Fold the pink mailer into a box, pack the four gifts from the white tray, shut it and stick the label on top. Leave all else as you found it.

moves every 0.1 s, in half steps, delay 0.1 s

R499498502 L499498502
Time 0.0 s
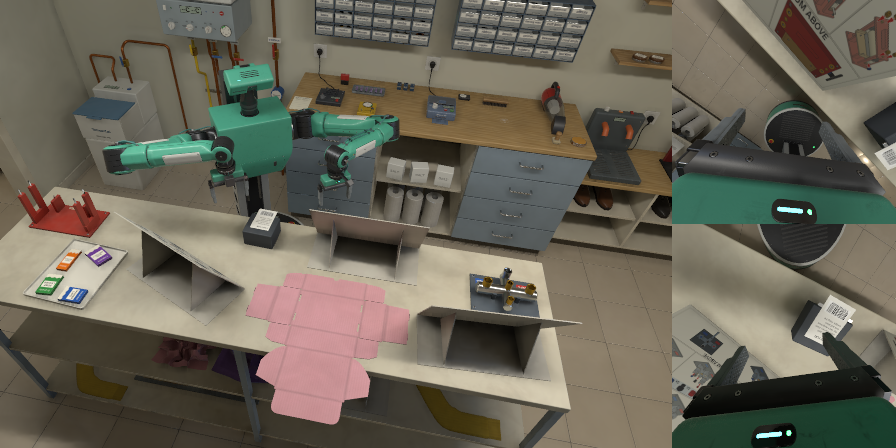C544 R409781567500600501591500541110e317739567 L507801588500600501409500459110e561758662

R499496502 L499496502
R500490503e503492497 L499490502e500492497
R500480503e503482497 L500480503e500482497
R500470503e501472498 L500470503e500472497
R499462502e501464498 L500462503e500466497
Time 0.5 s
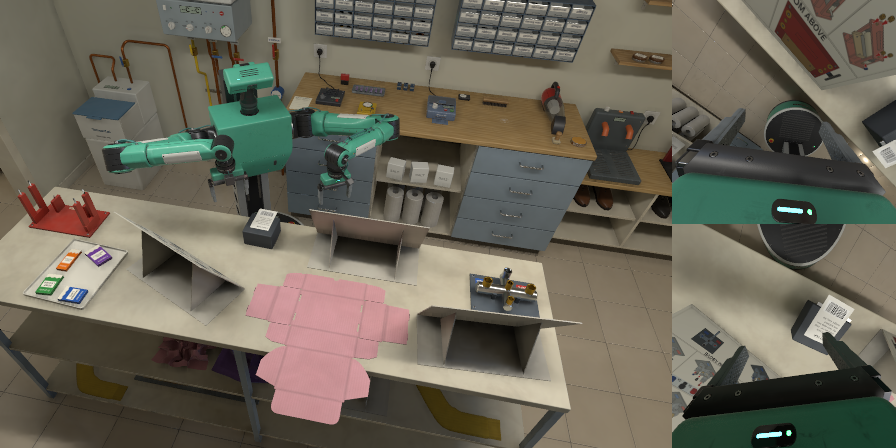C544 R409779567500600501591500541110e317737567 L507798588500600501409500459110e561756662

R499454502e501458498 L499452502e498458496
R499446502e503454500 L499446502e498454496
R499446502e503456500 L499446502e497454497
R500452503e504460498 L499452502e498458499
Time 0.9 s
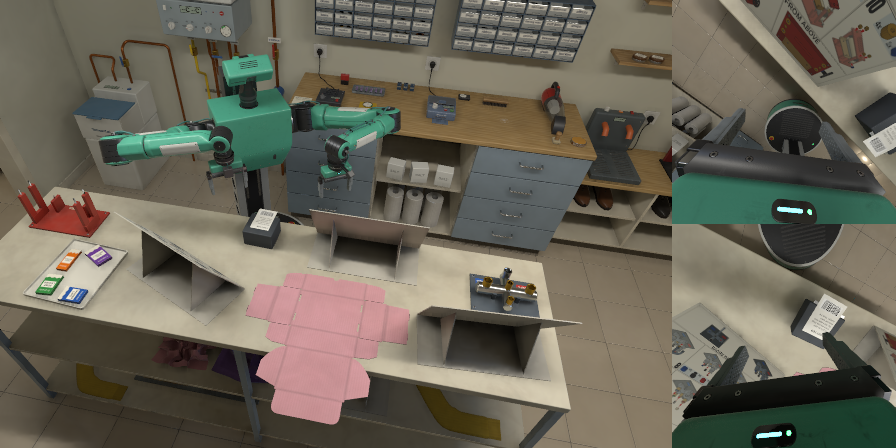C544 R409767566500600501591500541110e317726567 L507787588500600501409500459110e561745662

R500460503e503464497 L500460503e500464497
R499460502e503462497 L500460503e500462497
R499458502e501458498 L499458502e500460497
R499456504e501458498 L499456502e498458496
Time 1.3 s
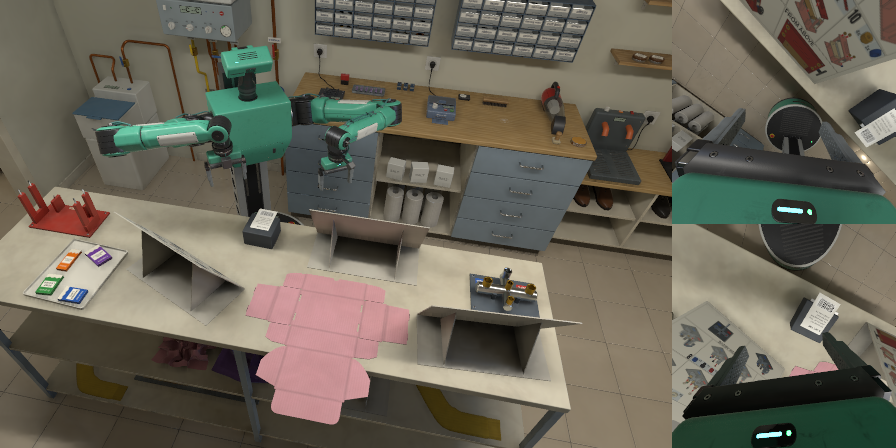C544 R409758566500600501591500541110e317717567 L507778588500600501409500459110e561736662

R499458504e503460497 L499458502e500460497
R499456502e503458497 L499456502e500458497
R500454500e501456498 L500454503e500456497
R499454502e503456500 L500452503e498456499
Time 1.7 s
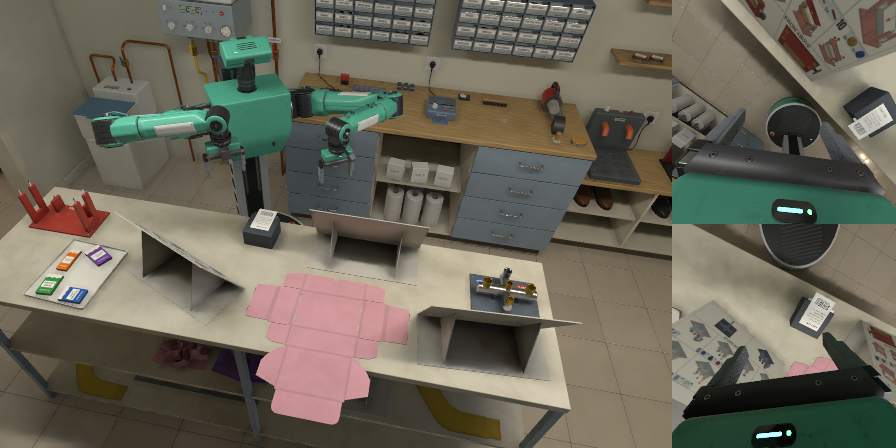C544 R409749566500600501591500541110e317708567 L507769588500600501409500459110e561727662

R499458504e504460498 L499456504e500460497
R500456503e503460497 L497458503e498460496
R499454502e503458497 L499456502e498458496
R499452502e501456498 L499452502e498456496
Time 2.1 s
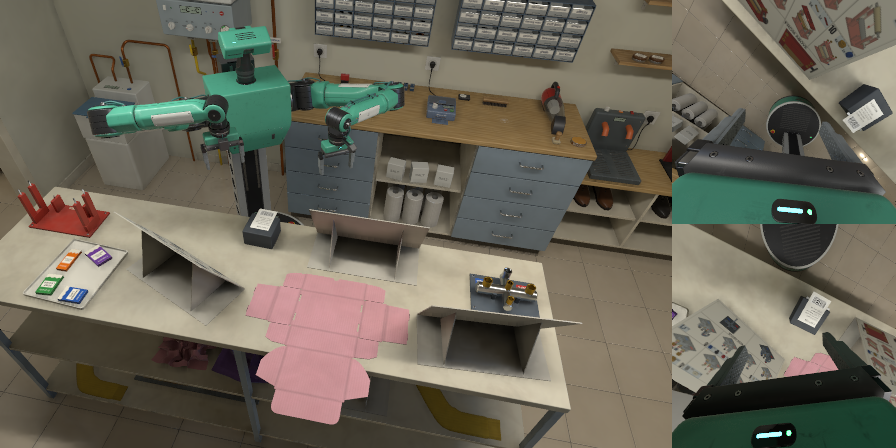C544 R409741567500600501591500541110e317701567 L507761589500600501409500459110e561720663

R500456503e503458497 L499454502e500458497
R500456503e504458498 L499454502e500458497
R499458502e501460498 L500458503e500460497
R499456502e501460498 L500458503e500460497
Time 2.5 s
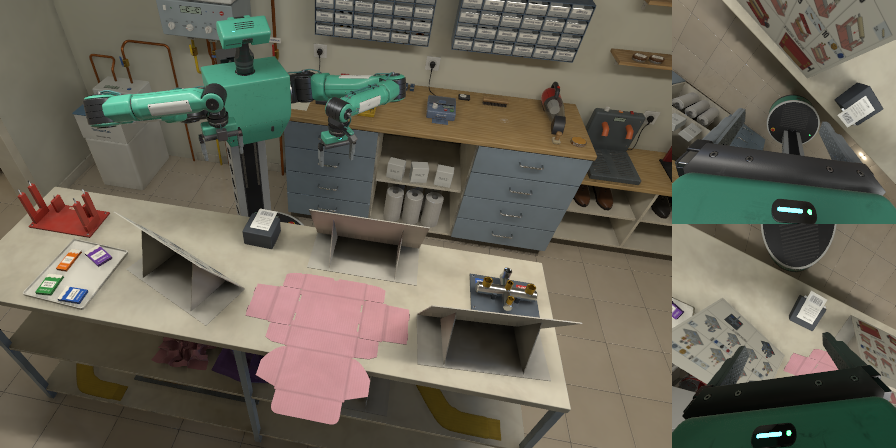C544 R409731567500600501591500541110e317691567 L507751588500600501409500459110e561710662

R499456504e503460497 L499458502e500460497
R499456504e503458497 L499456502e498458496
R499460502e501458498 L499458502e500458497
R499466502e501462498 L499466504e500462497
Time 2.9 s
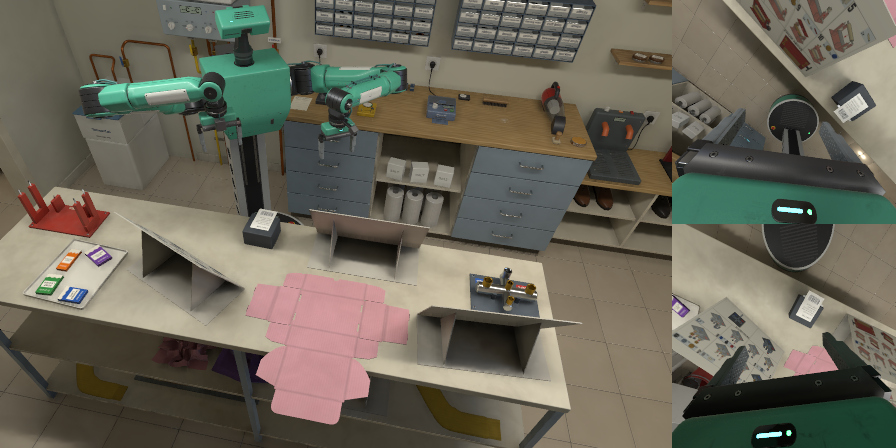C544 R409721567500600501591500541110e317680567 L507741588500600501409500459110e561699662

R500476503e503472497 L499476504e500474497
R500486503e503486497 L500486503e500486497
hold
L499496502
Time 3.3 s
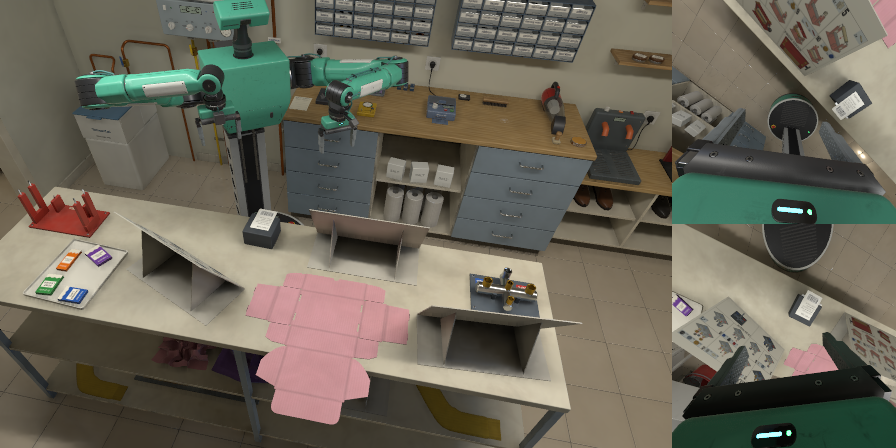C544 R409717567500600501591500541110e317676567 L507737589500600501409500459110e561695663

hold
hold
hold
B501501499
B503506496
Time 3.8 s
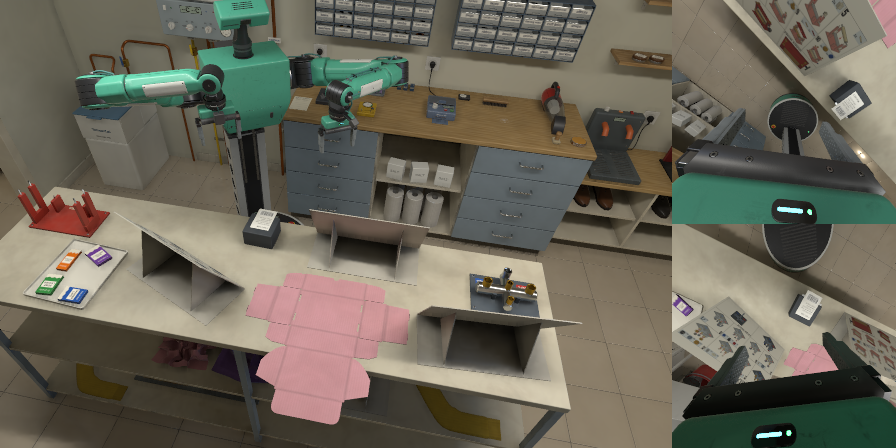C544 R409717567500600501591500541110e317676567 L507737588500600501409500459110e561695663

B506513490
B509521484
B513529479
B517536474
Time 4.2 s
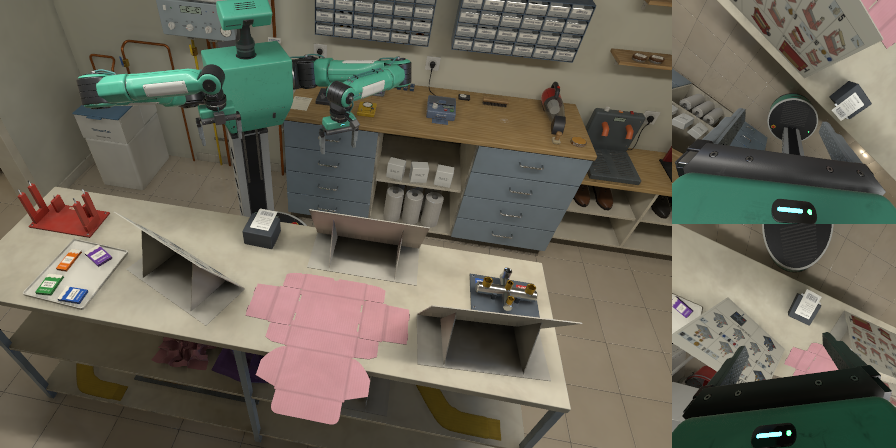C544 R410717566500600501592500538110e319676570 L509737585500600501408500462110e566695658

B521542469
B524548465
B526552461
B528556458
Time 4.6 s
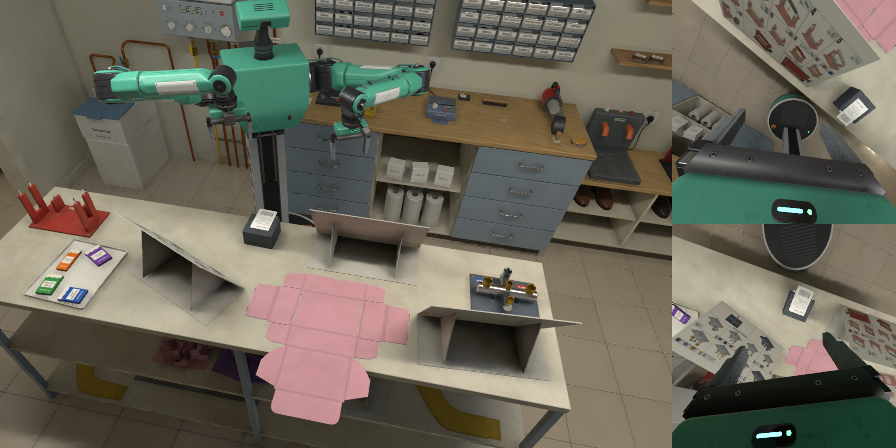C544 R421717565500600501596500528110e331676579 L521737574500600501404500472110e587695637

B530560456
B531562454
B531563453
B532563453
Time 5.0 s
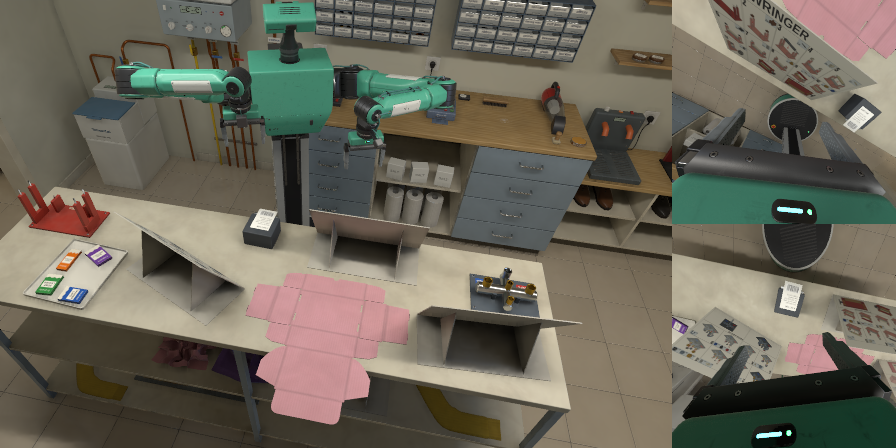C544 R433717562500600501599500515110e346676588 L533737558500600501401500485110e608695611

R497498503 B532563453
B531561454
B529558456
B527555459
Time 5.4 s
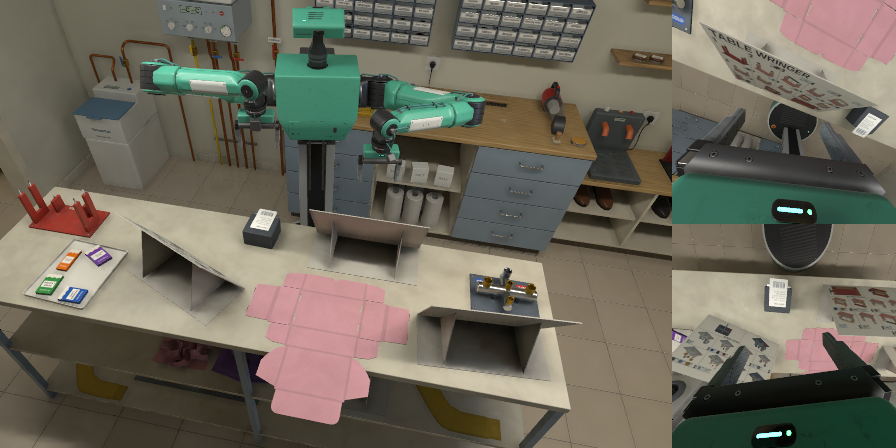C544 R444717558500600501600500503110e358676594 L542737541500600501400500497110e621695589

B524550463
B522545467
B519540471
B516533476
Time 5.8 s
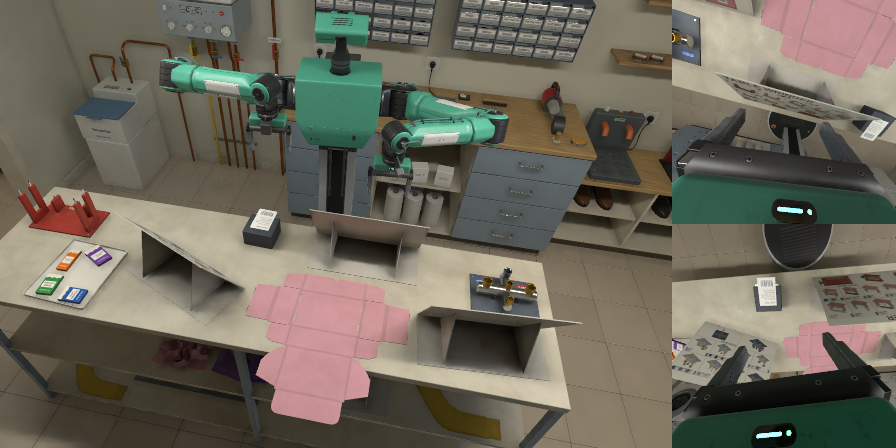C544 R453717554500600501600500492110e372676599 L549737526500600501400500509110e632695564

B512525481
B509517487
B505510492
hold
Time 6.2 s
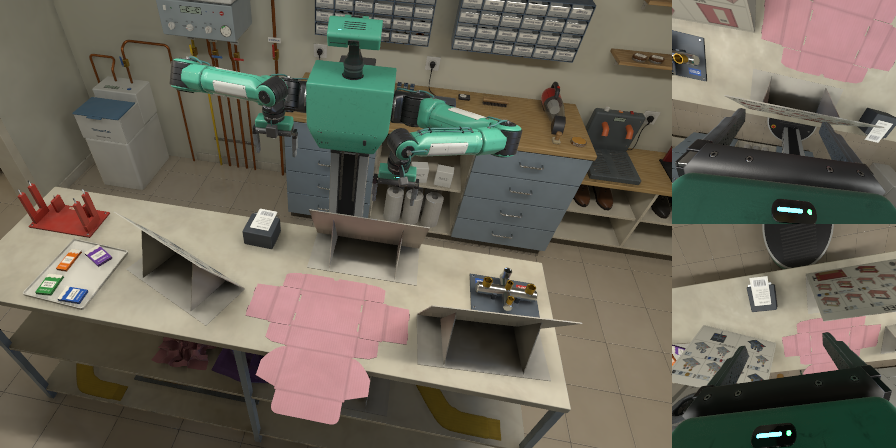C544 R458717550500600501599500486110e379676601 L552737517500600501401500515110e637695550

hold
hold
hold
hold
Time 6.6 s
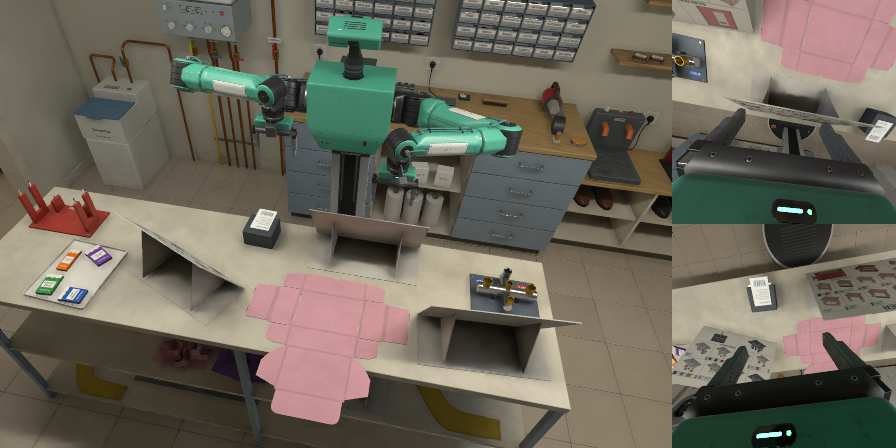C544 R457717551500600501599500485110e380676601 L551737517500600501401500515110e637695549

R529516491514526493460 L541500493498530499470
R557534483528552490460 L579500489498560499500
R574540479535562488460e542502436 L597502486498570499500
R574538479533562486461e537508445 L598504485496570499500
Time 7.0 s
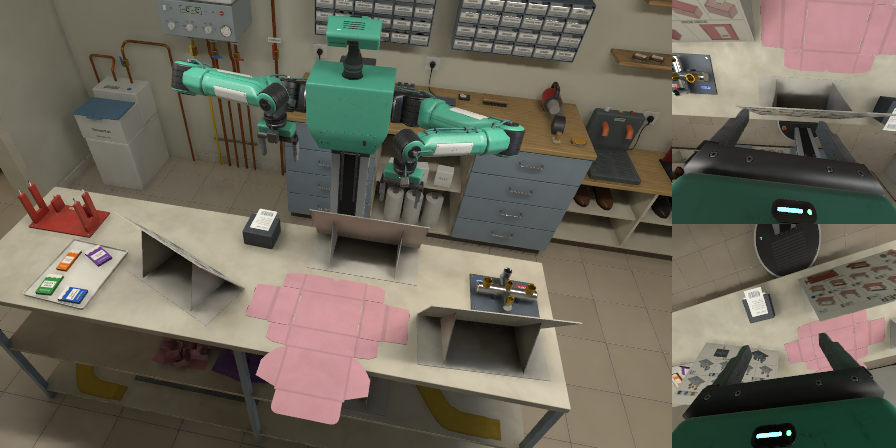C544 R465722548507599514592499461078e386676592 L562737515501600500409501542080e646698555

R570538481533562486500e533514450 L594502487496570499500
R567538481533562486500e531520453 L589500490497570497500
R567538479533562486500e527524457 L587500488497572497500
R569538475532562485500e523528462 L591500487497572497500
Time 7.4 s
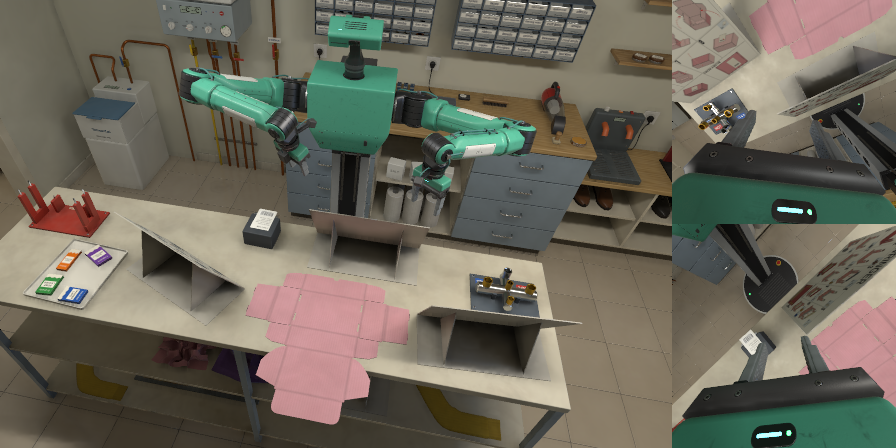C544 R480730543525592531565508424050e393679582 L582738512500600497443503582080e658703566

R571538474532562485500e519530466 L593500485497572497500
R569536473533564486500 L591502487497572497500
R569536473533564486500 L590502488495570496500
R568536471532562485500 L583500490497566497500
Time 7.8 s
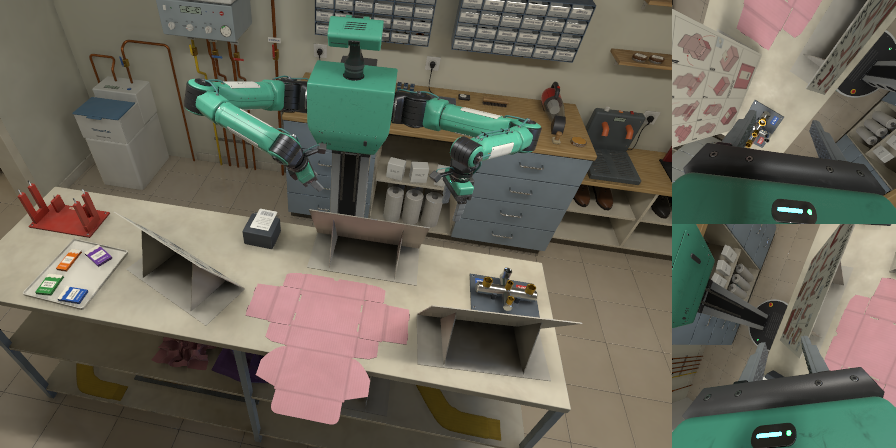C544 R496739537549580536526526407050e397686576 L602739508499600495493505600080e667707577

R568536471532562485500e511528478 L551498494498542499500
R568536471530560487500 L514498499
R573546468519540490500 L499498502498502499500
R581558468507518495500
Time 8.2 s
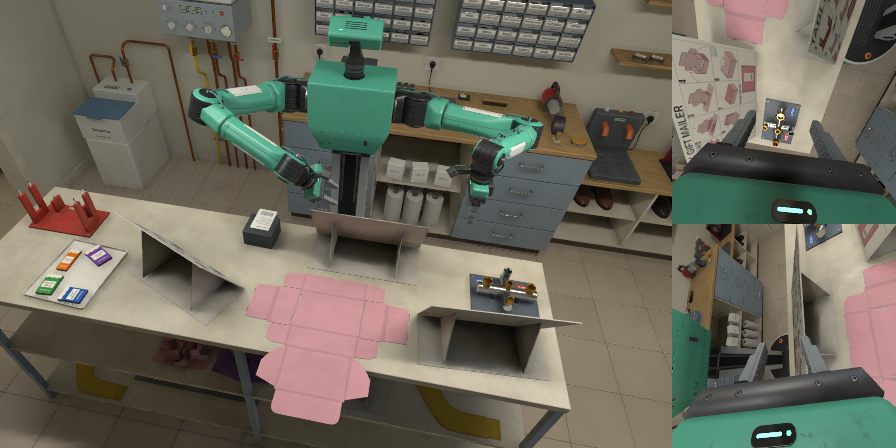C544 R511747531569567527488547413050e401692570 L612739507498600495518506598080e669708581

R584560470501506498500 L499498502
R574552477
R542528489
R510508501
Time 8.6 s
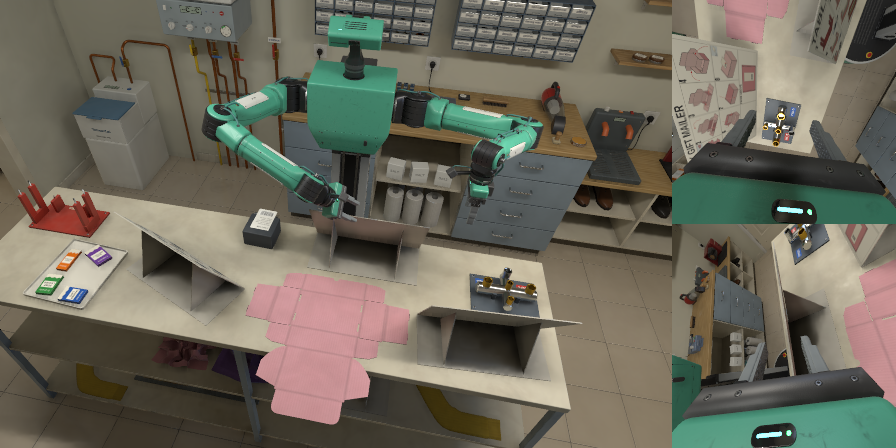C544 R528759525571566526485550415050e414698561 L612739507498600494518506598080e669708581

hold
hold
hold
hold
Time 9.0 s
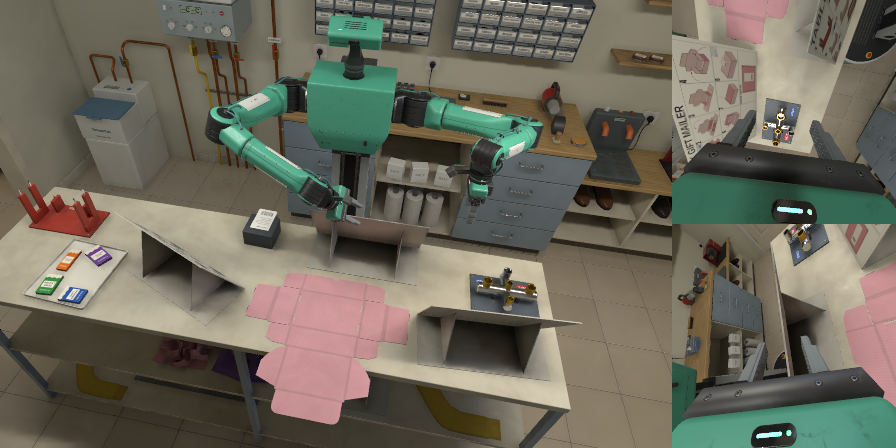C544 R528759525571566525485549414050e413698561 L611739507499600494518506598080e669708581

hold
R497496503
hold
R497496503
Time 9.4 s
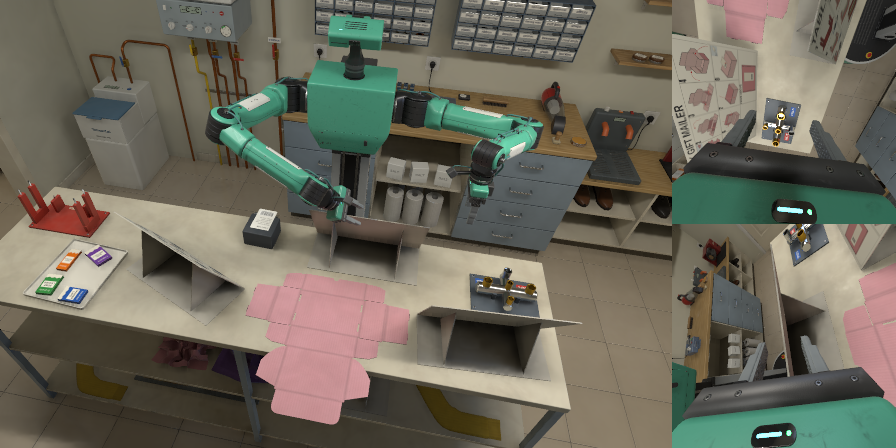C544 R528759525571566525485549414050e413698561 L612739507498600494518506598080e669708581

hold
hold
R526524512e526506485
R553546522
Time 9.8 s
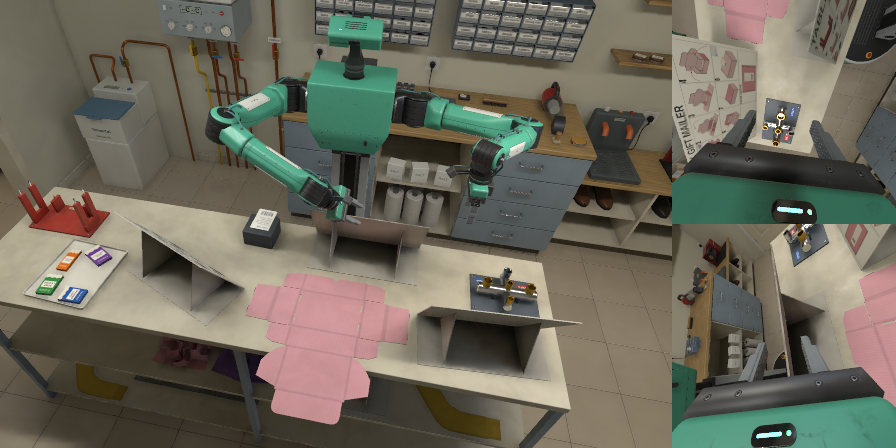C544 R530761525571566525485549414050e415698560 L611739507499600494518506598080e669708581

R556548525
R541536517
R519520511
hold
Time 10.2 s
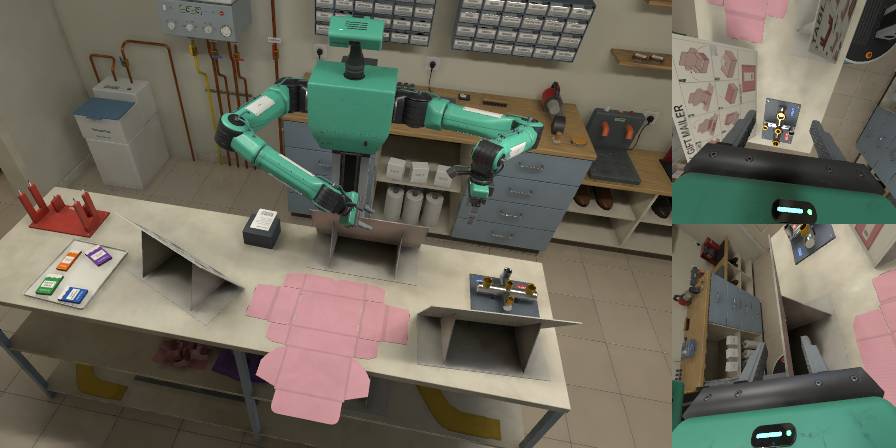C544 R540769529571566525485549414050e421701557 L612739507498600494518506598080e669708581

hold
hold
R499498502500500500460
R499498502500500500460
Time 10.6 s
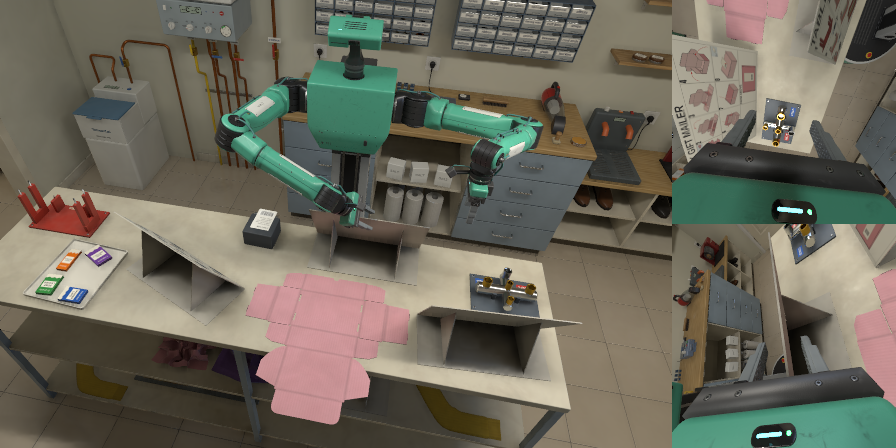C544 R539769529571566525485549414049e422702556 L611739507499600494518506598080e669708581

R497498503500500500460
R497498503
hold
hold
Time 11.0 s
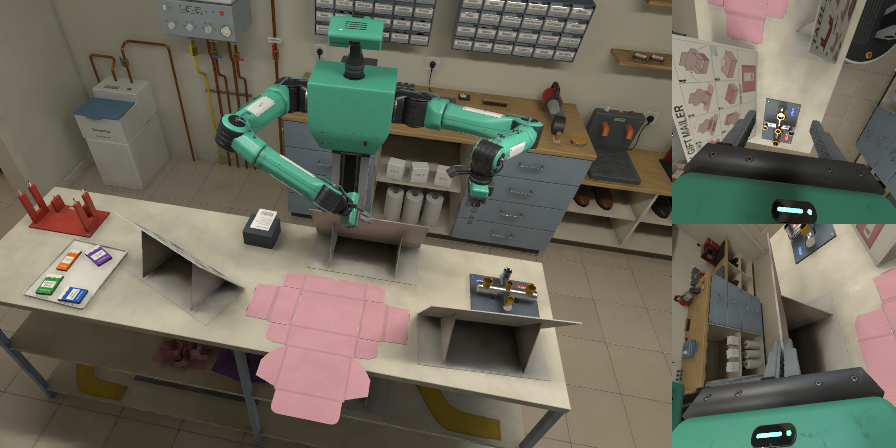C544 R539769529571566526485550415003e422702556 L612739507498600494518506598080e669708581

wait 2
R497490503
R497476503
R497458503
R499446504
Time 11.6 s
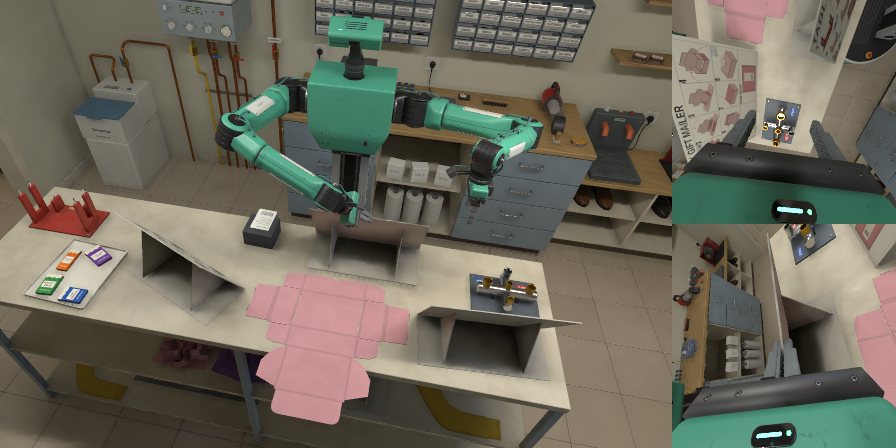C544 R539767529571566525485548414003e422699557 L612739507498600494518506598080e669708581

R499452504
hold
R497492503
hold
